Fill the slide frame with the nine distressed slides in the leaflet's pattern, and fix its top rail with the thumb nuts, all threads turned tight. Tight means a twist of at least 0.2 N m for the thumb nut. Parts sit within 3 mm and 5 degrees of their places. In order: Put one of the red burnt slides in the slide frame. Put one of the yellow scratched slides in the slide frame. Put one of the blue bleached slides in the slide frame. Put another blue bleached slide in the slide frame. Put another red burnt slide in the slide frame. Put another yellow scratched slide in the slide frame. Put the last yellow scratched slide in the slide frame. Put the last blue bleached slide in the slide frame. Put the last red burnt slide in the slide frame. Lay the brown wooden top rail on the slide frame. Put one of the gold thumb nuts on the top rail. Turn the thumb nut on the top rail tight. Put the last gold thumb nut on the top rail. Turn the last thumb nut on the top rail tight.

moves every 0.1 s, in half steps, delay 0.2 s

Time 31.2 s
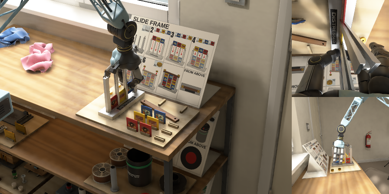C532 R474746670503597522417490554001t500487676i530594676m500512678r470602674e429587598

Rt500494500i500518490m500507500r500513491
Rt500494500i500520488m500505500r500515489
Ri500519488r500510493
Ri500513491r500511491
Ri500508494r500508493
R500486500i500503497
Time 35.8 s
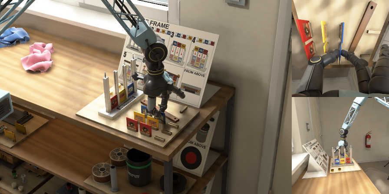C532 R503753628505600507554491583000t500487675i530616664m500509678r470616664e432591599

R481412509500458502500i500492505r500492505
R469410514500446500500i500492505r500492505
R457418519500438500500i500492505r500492505
R450428523498436502500i500492504r500492505
R446438527498436502500
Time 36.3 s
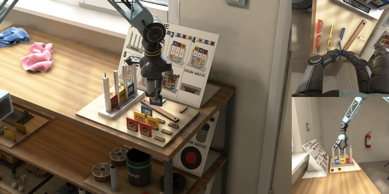C532 R497731630502600509521491597000t500487675i530604672m500509678r470605672e420578591

R442446531500436502500
R436452530500436502500i500497501r500499500
R432458532500436502500
R428458536500436502500
R424456537500436502500r500498500
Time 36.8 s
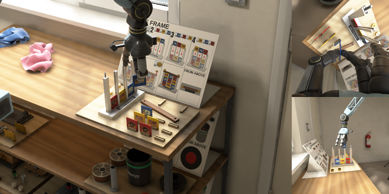C532 R482716637497600508462492592000t500487675i530596676m500509678r470598676e409570586

R423460539500442500500
R426466538500452502500r500497501
R440484528500466502500
R467508516500480502500
R486520507500492502500
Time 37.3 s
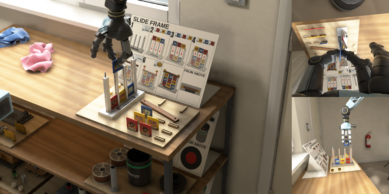C532 R462706647494600505421492561000t500488675i530595676m500509678r470595676e398563585

R496516502
R498506500
hold
hold
R500504502498500498500
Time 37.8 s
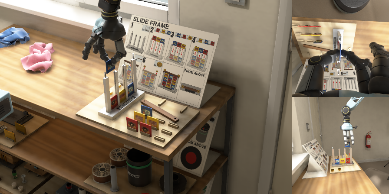C532 R459709648493600504418492556000t500487675i530595676m500509678r470594676e399564586

R498508504496500496500
R496514504
R498518500
R500522498
R500528500
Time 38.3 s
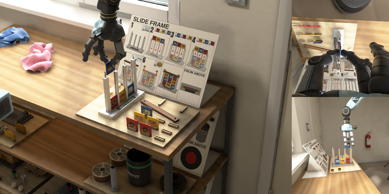C532 R458712649495600503417494556000t500487675i530595676m500509678r470594676e400565587

R498538500
R500550500
R500560500500500498500
R500568500
R500562500
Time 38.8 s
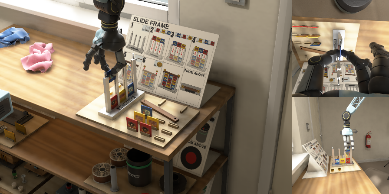C532 R458723649495600503417494556000t500488675i530595676m500509678r470594676e408569590

R500552500
R500540498
R500528498
R500514500
hold
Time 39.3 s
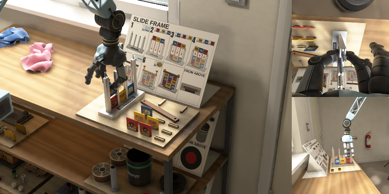C532 R458737649495600503417494556000t500488675i530595676m500509678r470594676e415575594

hold
Rt500507497m500490496
Rt500502499m500497499
Rt500499500m500501500
hold
Rt500499500
Rt500499500m500500499
Rt500497500m500503500
Rt500493500i500510495m500508500r500510495
Rt500494500i500519489r500517491
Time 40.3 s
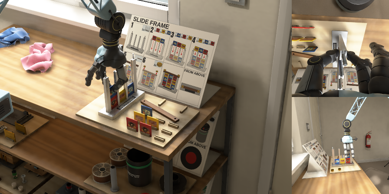C532 R458737649495600503417495556003t500485676i530595676m500511678r470594676e416576595

Rt500497500i500520488m500505500r500517491
R500496500t500499500i500518488r500516489
R500476500i500511492r500514489
R500450500i500507494r500511491
R498424500i500503497
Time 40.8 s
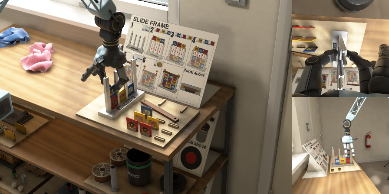C532 R459735649495600503417495556015t500480676i530621660m500518678r470617663e414575594

R500410496500502502500i500505496
R515414479500516502500r500502499
R535436456500534502500i500503497
R550478437502550502500
R559516423502562502500
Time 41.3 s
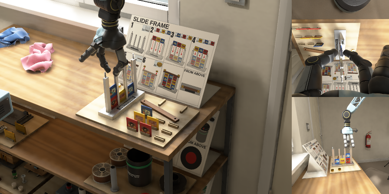C532 R462714644496600504425494566015t500480676i530625657m500519678r470625657e402566587

R559534423500568502500
R554534429500568500500
R550532433500568498500
R550534433502568500500
R548542437502568500500
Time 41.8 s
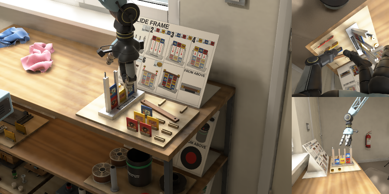C532 R477721625498600507478493597015t500480676i530624657m500519678r470625657e407568584

R546552439500568498500
R539570446500566498500
R533584456500562498500
R522592471500550498500
R511588487500534498500
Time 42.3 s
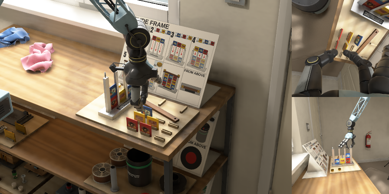C532 R488738610502600508540492591015t500480676i530624657m500519678r470625657e419577585

R502570496500516498500
R500548500
R498522500498500498500
R498506502
hold
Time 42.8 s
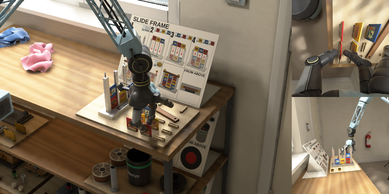C532 R490754607504600507554492583015t500480676i530624657m500519678r470625657e429586588

hold
Rt500501500m500498500
R500500500t500505500m500495500
hold
Rt500505500m500495500
Rt500505500m500495500
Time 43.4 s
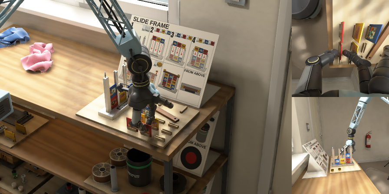C532 R490754608504600507554492584008t500483676i530624657m500515678r470625657e429586589

Rt500505500m500495500
Rt500505500m500495500
Rt500501500m500497499
Rt500504498i500496503m500492496r500498502
Rt500507496i500493506m500486493r500493506
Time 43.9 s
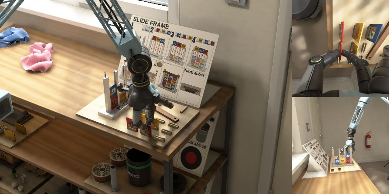C532 R490754608504600507554492584000t500488676i530624657m500511679r470625657e429586589

R500496500t500509495i500492506m500486493r500492507
R500478500500498500500t500509496i500492506m500486494r500492507
R498458502500494500500i500492506r500492506
R496432508500482500500i500492505r500492506
R493414516500466500500i500492505m500486494r500493505
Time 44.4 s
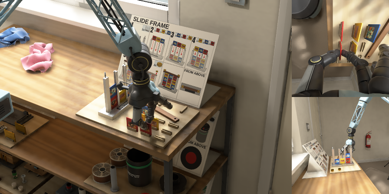C532 R490749608504600507553492585000t500488675i530614665m500509678r470615665e426583588

R484406531500452500500i500492505r500494504
R479410547500444502500i500492505r500498501
R474422561500438502500i500492505r500498501
R470434568500434502500i500491504r500497501
R467446574500434502500r500496502
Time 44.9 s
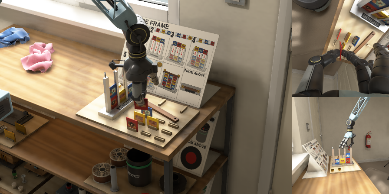C532 R485726618501600508510492599000t500488675i530601673m500509678r470607671e412572583

R465454578500434500500i500496502r500495503
R463462582500434500500r500494503
R463462584500434502500
R463462588500436502500
R460462590500440502500r500497501
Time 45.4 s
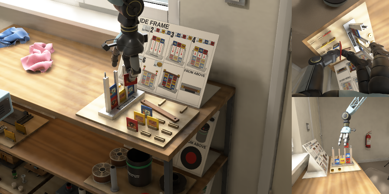C532 R476714639496600507450492586000t500488675i530595676m500509678r470599675e407568585

R461468588500448502500
R465476578502460500500r500497501
R477500551502476500500
R488518525500488500500
R497520510
